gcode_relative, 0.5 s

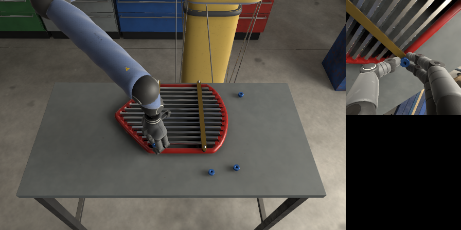R 717 -298 918, 1 0 -100, 74 67 0, 11, tips 0 -17 175, 15 15 177, -15 17 177. Base. Camera 1266 -232 1881, -59 1 -81, -1 100 1

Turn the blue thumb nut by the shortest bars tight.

G91 G1 X-0.3 Y2.8 Z-0.2 A0.2 B0.2 C-52.1 S0.0
